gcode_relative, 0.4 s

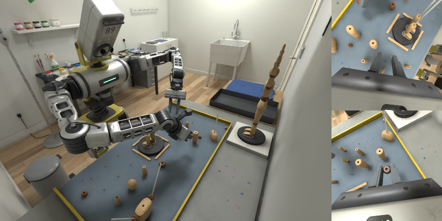R 534 65 128, 18 64 -74, 96 -27 1, 21. L 383 172 143, 17 -47 -87, -94 -34 0, 29. Base. Camera 785 -452 643, -49 67 -55, 81 58 -2

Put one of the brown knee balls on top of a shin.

T1 G91 G1 X-50.2 Y-46.5 Z59.4 A0.0 B0.0 C0.0 S0.0
